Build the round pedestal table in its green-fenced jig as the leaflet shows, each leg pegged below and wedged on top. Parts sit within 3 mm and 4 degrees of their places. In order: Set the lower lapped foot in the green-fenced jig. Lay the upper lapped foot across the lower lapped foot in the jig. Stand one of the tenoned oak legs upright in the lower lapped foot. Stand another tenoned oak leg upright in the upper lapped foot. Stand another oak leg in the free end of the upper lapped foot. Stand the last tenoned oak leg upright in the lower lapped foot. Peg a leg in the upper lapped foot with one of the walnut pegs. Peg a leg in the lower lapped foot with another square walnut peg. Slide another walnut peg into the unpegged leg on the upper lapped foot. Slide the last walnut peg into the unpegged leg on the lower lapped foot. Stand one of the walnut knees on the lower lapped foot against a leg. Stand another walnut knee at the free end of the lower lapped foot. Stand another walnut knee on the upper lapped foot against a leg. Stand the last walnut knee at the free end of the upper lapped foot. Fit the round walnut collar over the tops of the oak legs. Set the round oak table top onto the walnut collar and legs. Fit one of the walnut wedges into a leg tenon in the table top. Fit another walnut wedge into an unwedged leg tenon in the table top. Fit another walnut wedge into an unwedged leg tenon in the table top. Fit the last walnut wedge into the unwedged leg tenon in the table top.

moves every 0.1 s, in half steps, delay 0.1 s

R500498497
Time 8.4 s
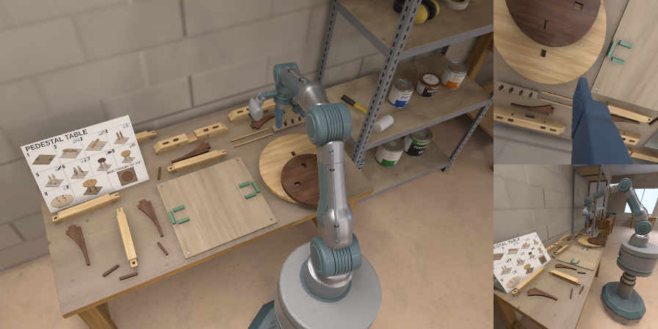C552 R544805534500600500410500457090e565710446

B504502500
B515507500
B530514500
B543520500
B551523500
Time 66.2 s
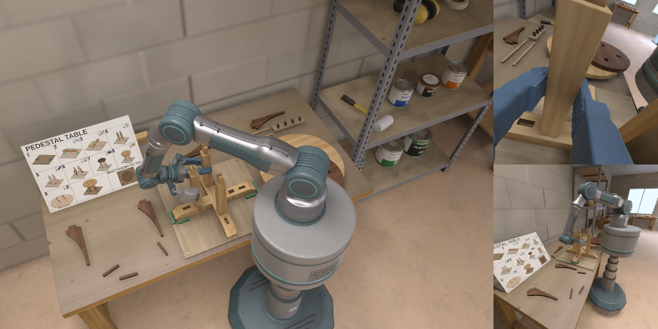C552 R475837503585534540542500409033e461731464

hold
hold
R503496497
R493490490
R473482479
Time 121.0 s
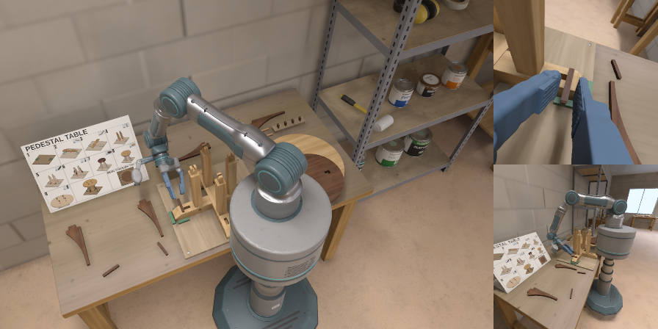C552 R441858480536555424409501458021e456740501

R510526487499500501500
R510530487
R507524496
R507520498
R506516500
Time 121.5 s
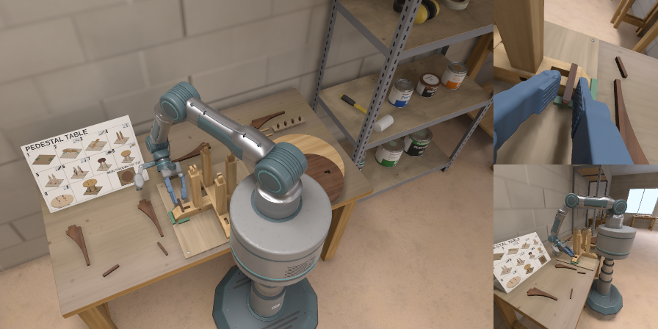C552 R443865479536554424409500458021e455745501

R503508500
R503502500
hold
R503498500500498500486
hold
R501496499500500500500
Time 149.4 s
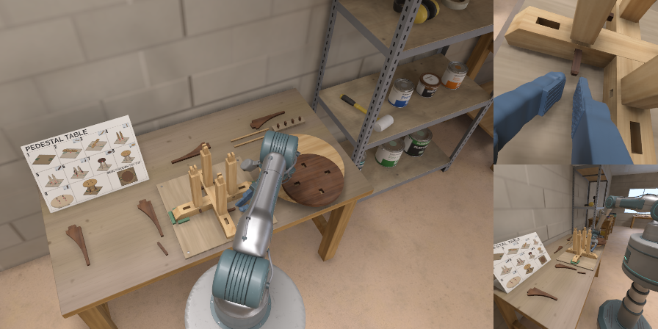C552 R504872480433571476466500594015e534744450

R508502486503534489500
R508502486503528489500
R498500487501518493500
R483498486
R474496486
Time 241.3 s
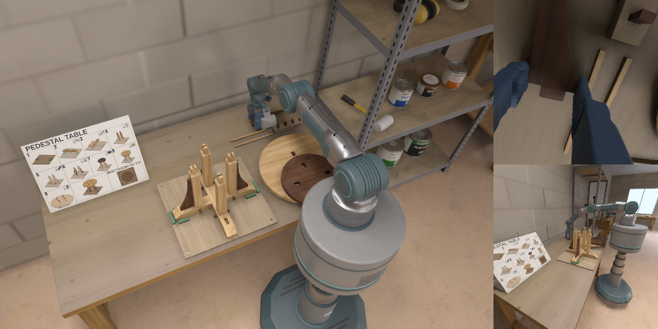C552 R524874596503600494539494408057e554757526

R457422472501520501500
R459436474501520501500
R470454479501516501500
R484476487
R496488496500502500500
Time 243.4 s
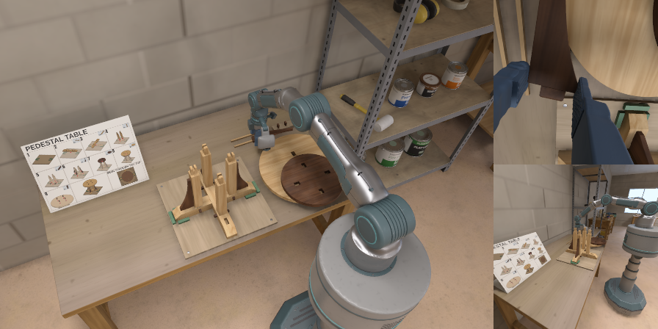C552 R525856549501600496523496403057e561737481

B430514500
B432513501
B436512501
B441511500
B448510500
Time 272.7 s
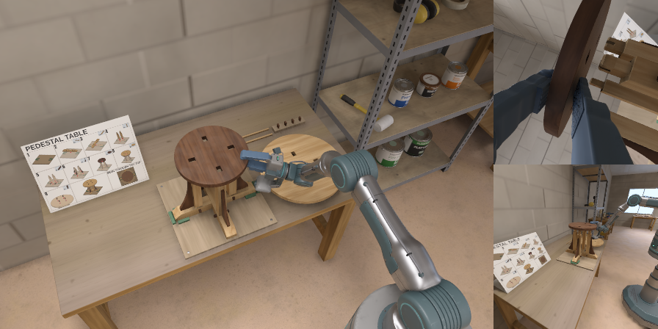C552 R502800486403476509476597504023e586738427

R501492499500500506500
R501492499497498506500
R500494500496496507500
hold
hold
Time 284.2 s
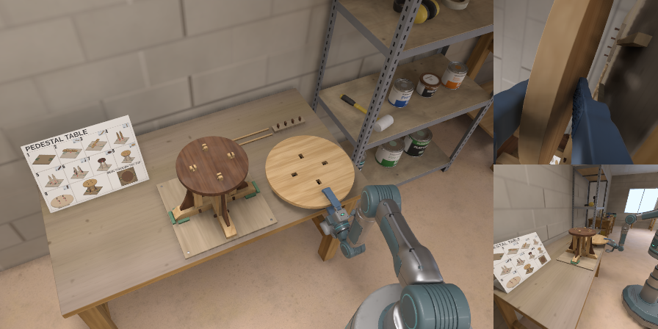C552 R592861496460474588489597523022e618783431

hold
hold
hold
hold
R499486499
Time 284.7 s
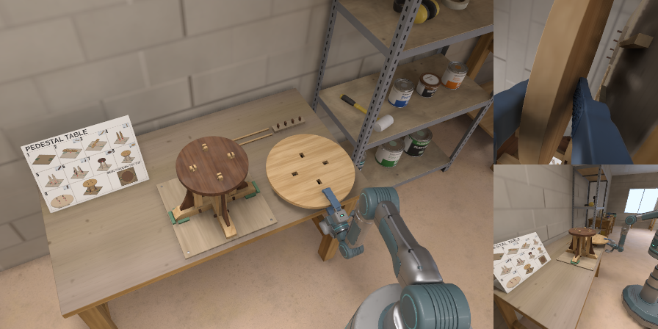C552 R592861496461472588488596526022e617785430

hold
R499486499
R499488499514500505500
hold
hold
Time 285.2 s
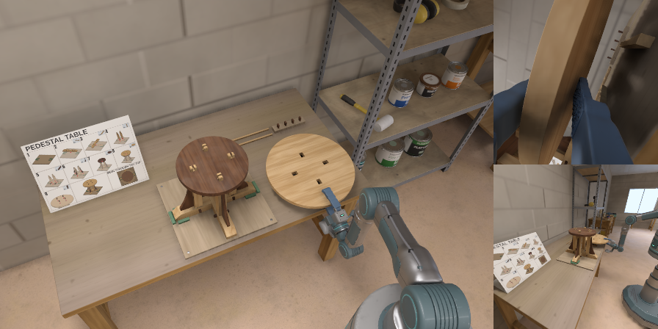C552 R591861496461471587488596527022e617785430

R500460497511496506500
R501430496511492506500
R503402494513490504500
R500396494513490504500
R493388499513490507500
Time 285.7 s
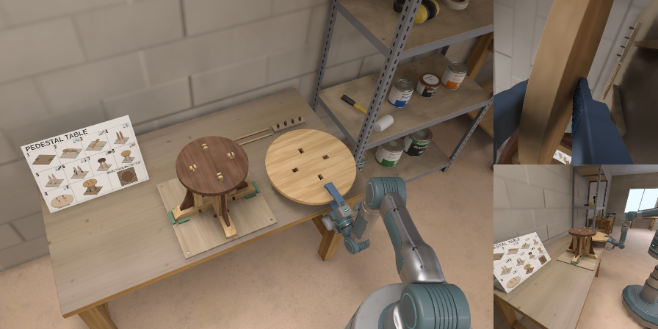C552 R592849495455472585488596525022e620775433

R483388503514492508500
R476390505514494508500
R466394506
R458396503513496507500
R452402501
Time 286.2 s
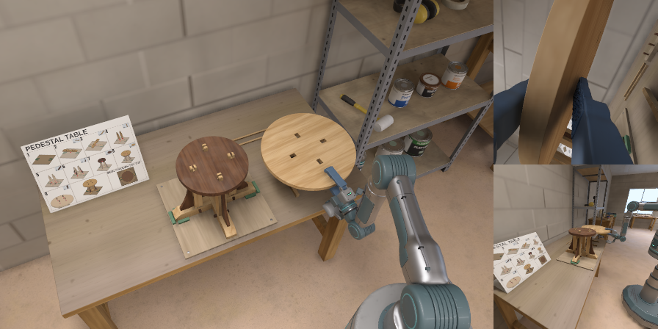C552 R586824496450472582486596524022e619750435

R443408495514500508500
R436412491
R428422483514502508500
R420434476513500507500
R416448471511500506500
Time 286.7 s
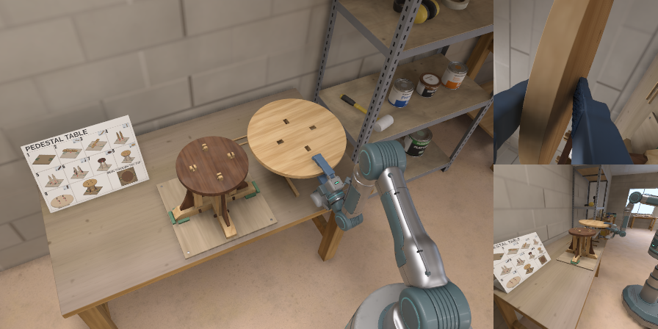C552 R571805494453470583486595526022e605730431

R410458469511500506500
R409466467
R406472464
R406478464511498506500
R409480464
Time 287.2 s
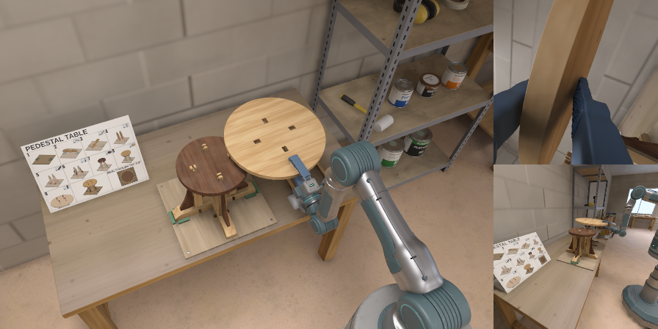C552 R547798486455470584486595526022e583723422

R410480463
R406480462514496505500
R409482462
R410484463511500506500
R410484463
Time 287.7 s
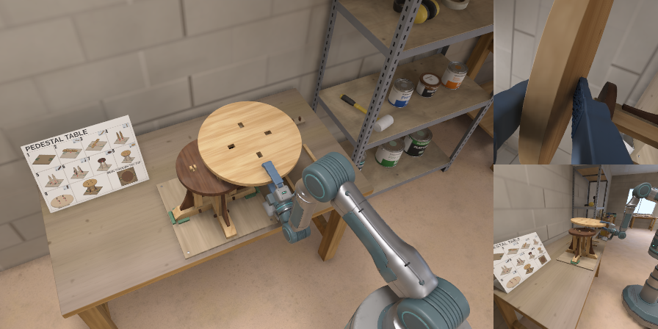C552 R524796477458470585487595528022e564722409

R410480463511498506500
R410482463511498506500
R413486466507500504500
R422486468503500503500
R435484473500498500500
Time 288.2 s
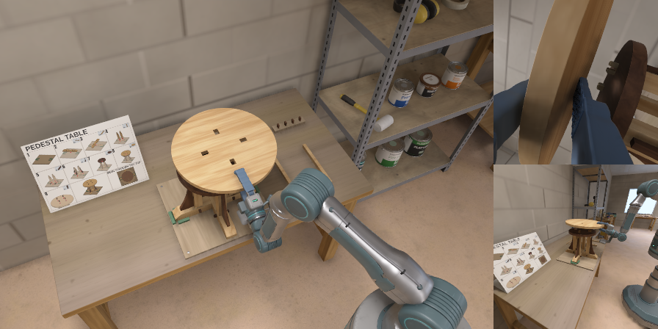C552 R500796468460473587489596524022e549722395

R459486482501498501500
R479488490503498503500
R490488496506498503500
R491488494506500503500
R494488494
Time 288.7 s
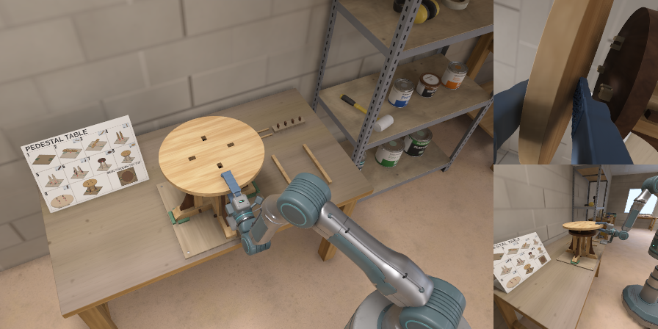C552 R491796465458483589493599515022e546717388

hold
hold
hold
R503486500511500506500
hold
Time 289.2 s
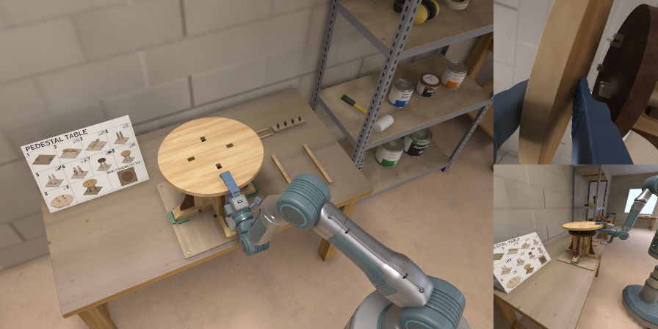C552 R491796465458484589493599515022e546717387

R501488499
R504496499511502506500
R507504498
R506506497509502506500
R504504499
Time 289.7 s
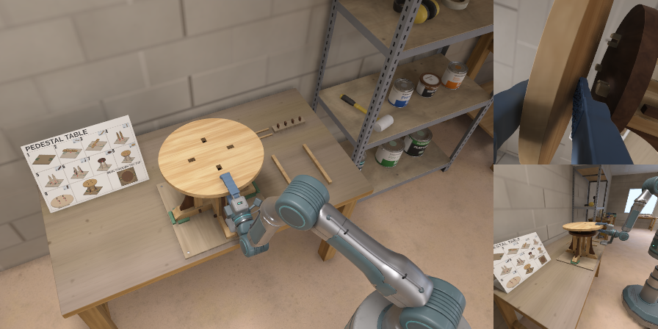C552 R491797464459484590493599515022e545718387

R503502500
R501504499513500507500
R501504499
R503502500
R503504500
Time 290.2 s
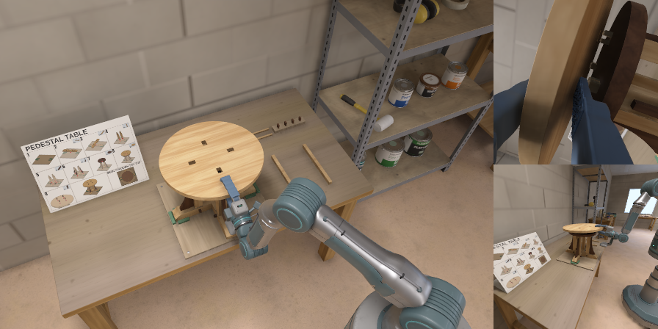C552 R491801464459483590492599515022e544722387

R503504500
hold
hold
hold
R503492497500500500510
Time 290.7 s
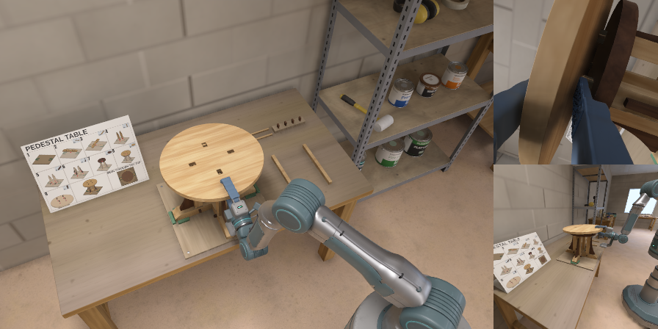C552 R491803464459484590493599514022e543723388

R503492497500500500506
hold
hold
R506500497
R510496487
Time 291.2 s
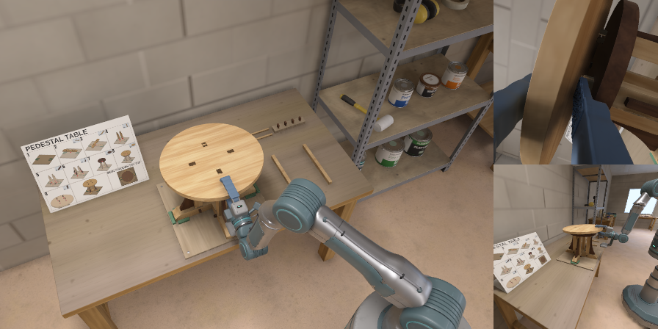C552 R491803464459485590494599513028e543722387

R514496474
R517498466
R518500464
R519502466
R518506470
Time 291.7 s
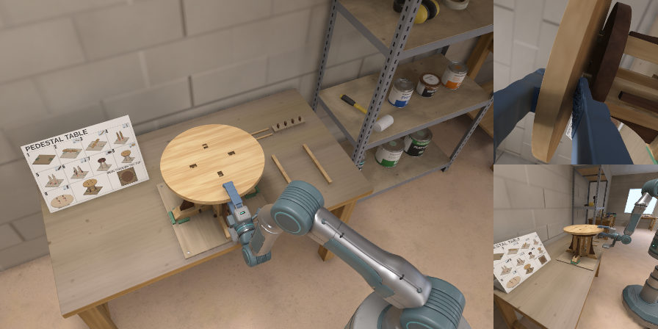C552 R494804458459485590493599514028e542722385

R514512477
R510516484
R508516489
R506514491
R506508494
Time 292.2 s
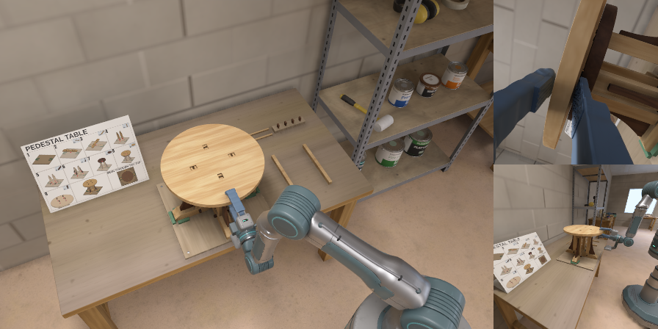C552 R496808454459485590493599514028e540725384

hold
hold
hold
hold
hold
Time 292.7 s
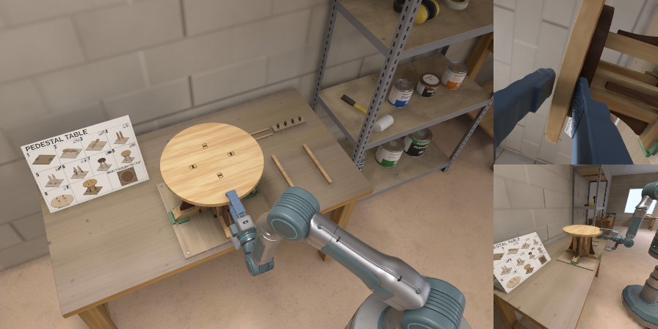C552 R496809454459484590493599514028e540726384

R503500500
R506502500
hold
hold
hold
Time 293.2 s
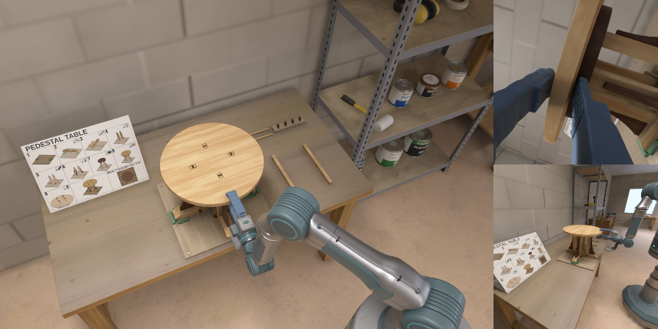C552 R496810454459484590493599514028e540727384

hold
hold
hold
hold
hold
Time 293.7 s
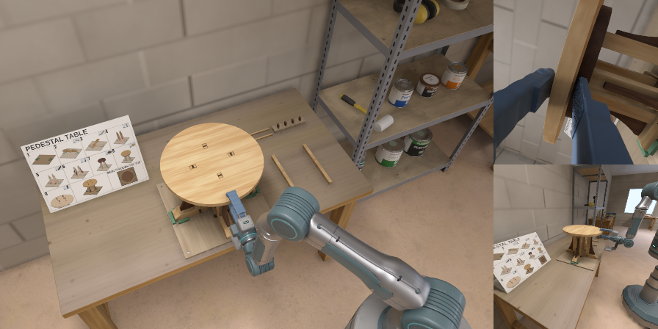C552 R496810454459484590493599514028e540727384

R503498500501502501506
hold
R501498499500500500500
hold
R504496496
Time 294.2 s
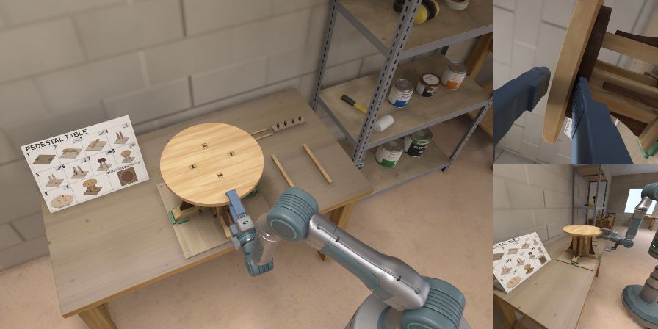C552 R496810454460484590493599514034e539728384

R514496480
R522498460
R526498447
R529498444500500500490
R538502456496502499500
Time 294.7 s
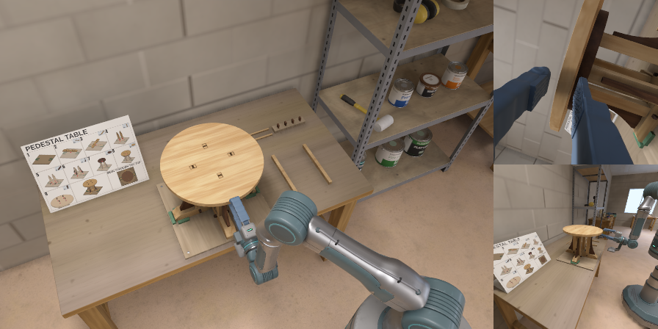C552 R500810446459484590493599514034e538726381

R549510475491504497500
R565526513480508495500
R583540547472512492500
R591546564466516489500
R593546565464516488500
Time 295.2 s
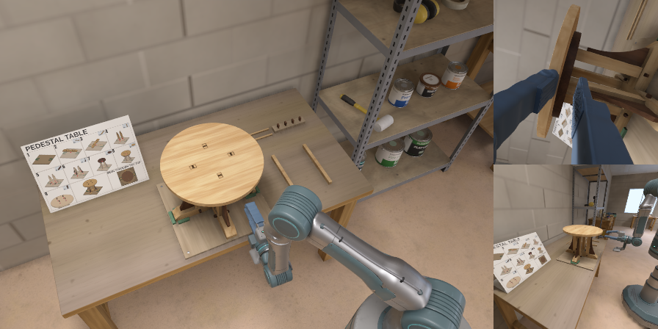C552 R516817447465501594499600499024e540722382

R591546561463514489500
R591546561465514491500
R588546561466514489500
R584544557466514489500
R570534546472512492500
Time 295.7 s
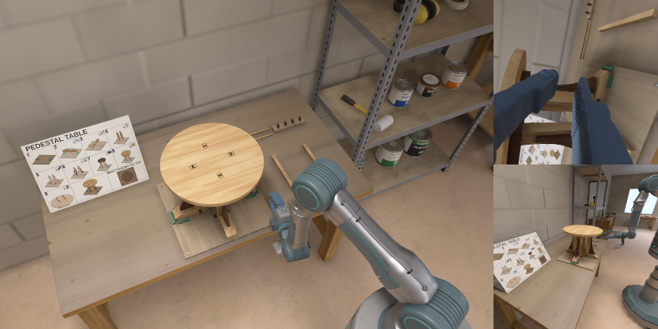C552 R538830464478533592506594467024e555714397

R551524533480508495500
R527512515489504497500
R510502504
hold
hold
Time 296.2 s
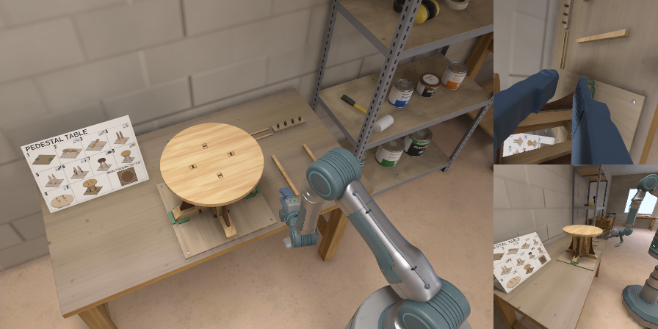C552 R547835470484545588507589455024e564711404

hold
hold
R501496499
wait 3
B502499500
B508495500
B516490500
B526485500
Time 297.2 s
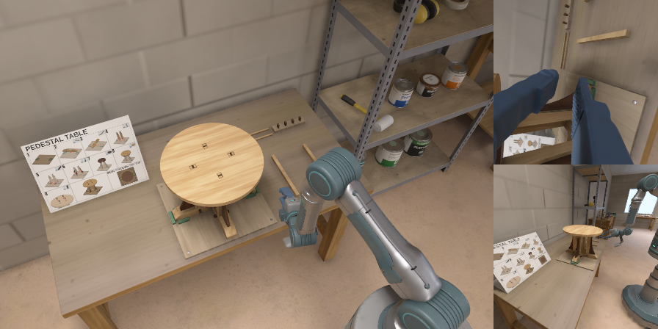C552 R547834470484545588507589456024e564711405

B534480499
R501498501 B541475499
B547470499
B553467499
B558465499
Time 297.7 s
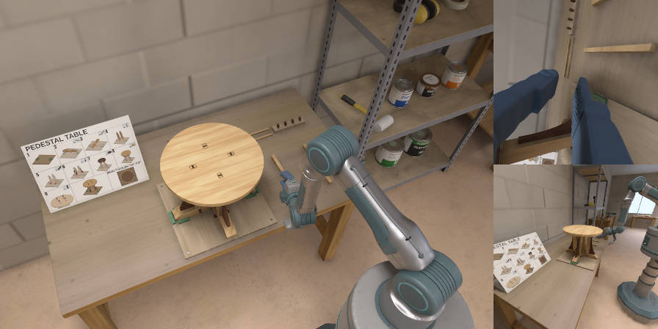C552 R549834492484545588507589455024e566711426

B560464499
B561463499
B561463499
B560464499
B557466499
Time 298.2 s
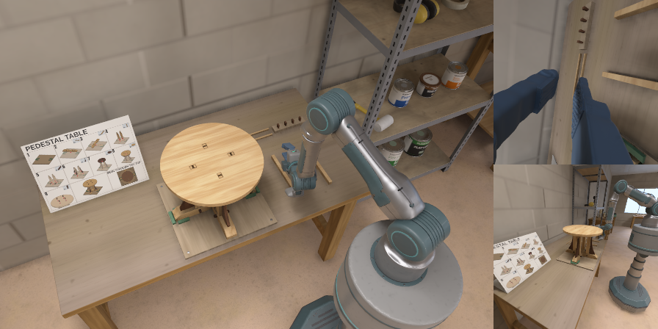C552 R552834528485545588507589455024e569711462

B553468499
B547471499
B541475499
B533480500
B525485500
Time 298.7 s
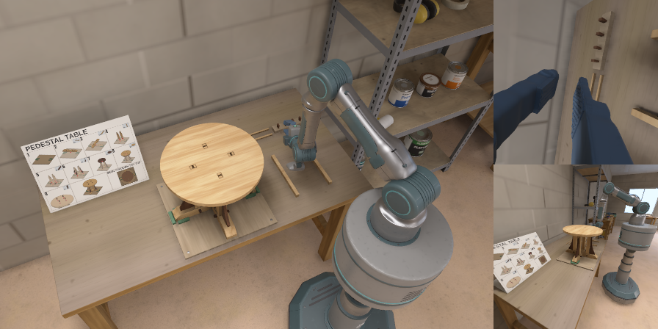C552 R555834560485545588507589455024e572711493

B516490500
hold
hold
hold
hold
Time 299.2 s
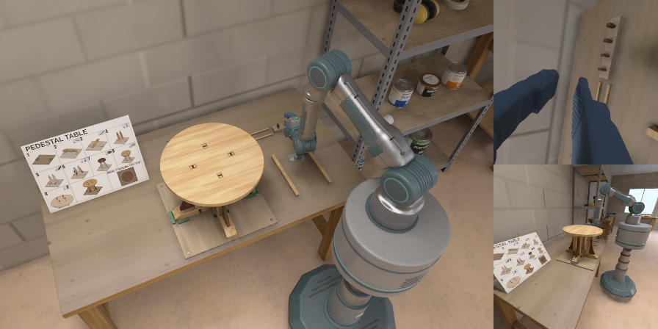C552 R556834568485545588507589455024e572710502

hold
hold
hold
R506510511490498499500
R510524527477494495500
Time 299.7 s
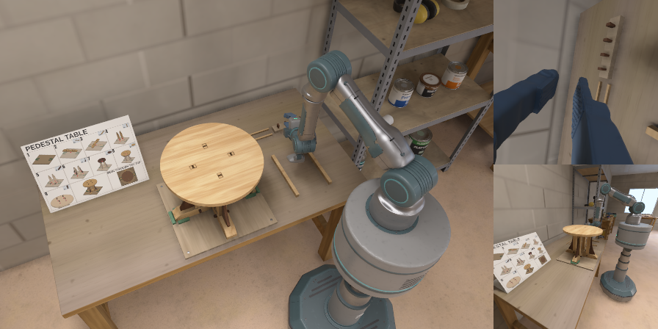C552 R556834568485545588507589455024e572711502

R516536544465490493500
R518544551456486494500
R522548555452484492500
R523548556449484489500
R523548553450484488500
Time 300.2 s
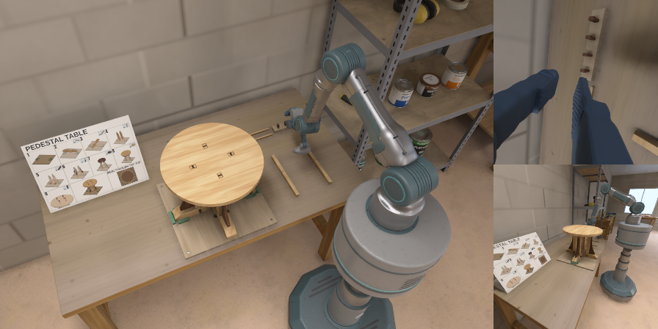C552 R559845579481571568517571431024e585708509

R522548552450484488500
R525550552450488485500
R526546553452490481500
R523542551456490479500
R522536546459490479500
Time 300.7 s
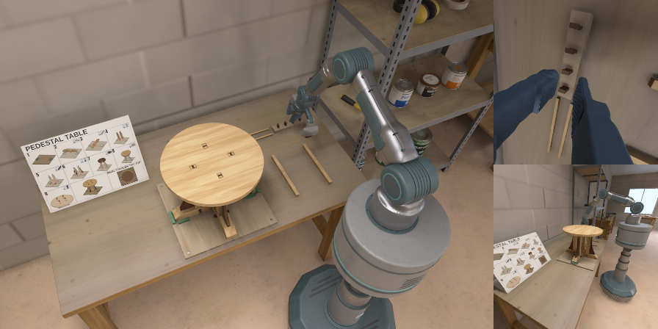C552 R565858594486595529533532411024e595721520

R520530537466494481500
R516522527476496485500
R509510514486498492500
hold
hold
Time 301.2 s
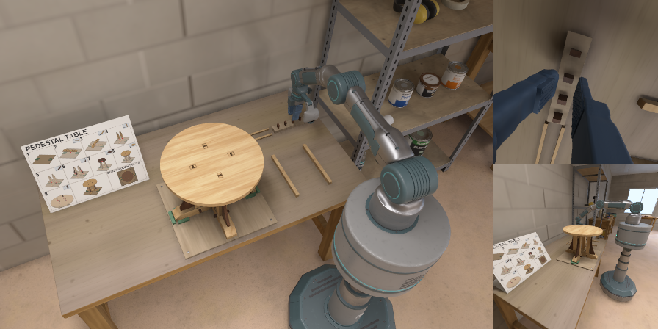C552 R570866603500600500541500409024e597750527

hold
hold
hold
hold
R500496494
hold
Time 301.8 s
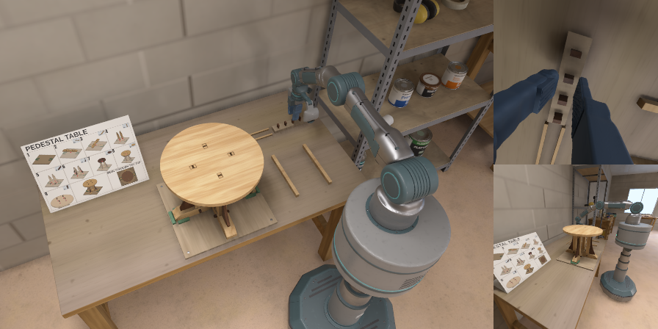C552 R570866603500600500541500409024e597750527

hold
hold
R500518500501498499500
R501538501503496500500
R500542500
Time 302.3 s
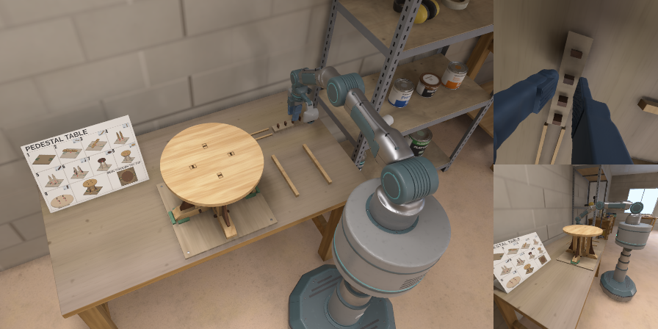C552 R570869603500600501541501409024e597751527

R500526503
R499512501
R500502497
hold
hold
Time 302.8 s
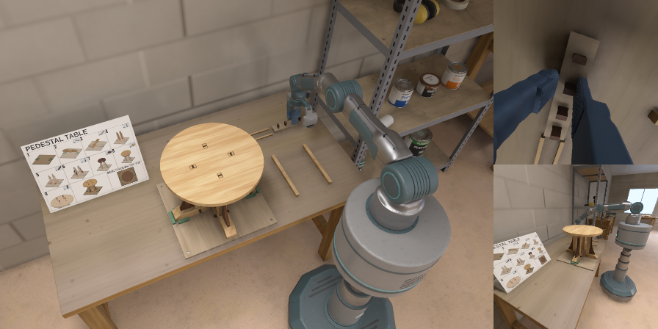C552 R569874604500600501542501409024e597759527

hold
R500496497500500500488
hold
hold
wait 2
R501498496500500500496
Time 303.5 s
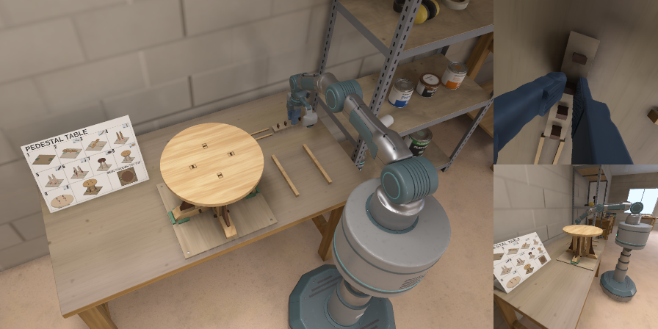C552 R569874604500600501542501409014e597758527

hold
hold
hold
R500480497
R499460496
R494440489
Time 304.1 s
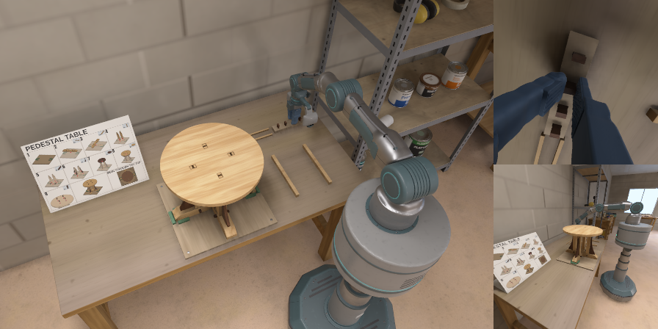C552 R569872604500600501542501409014e597757527

R486432475
R470422454
R457414433500500497500
R448412419499502496500
R447416414
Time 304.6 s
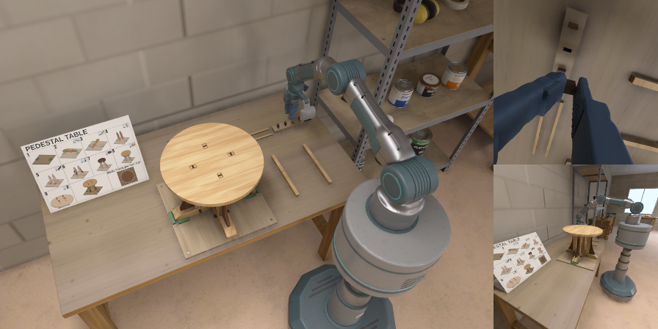C552 R562854594501600502542502409014e593734523

R447420414
R447420414
R445418413
R444420412497500497500
R444422412
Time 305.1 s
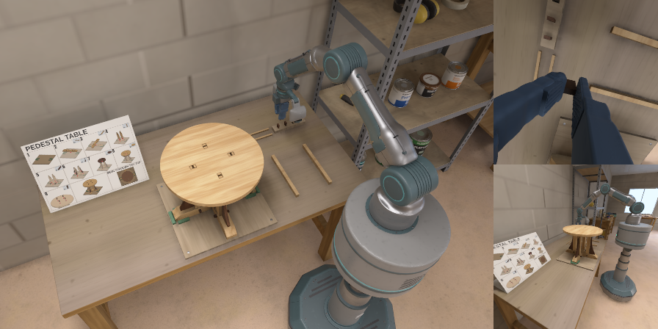C552 R548833572502600502541501409014e585708509

R444422414
R447422414
R445422413
R444422412500502500500
R444424412
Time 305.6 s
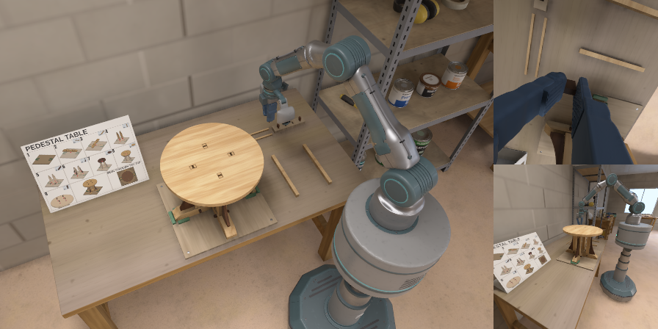C552 R533813550503600502541500409014e580691493

R445428410499500499500
R444434409
R441442403497500500500
R438454400496500501500
R436472396
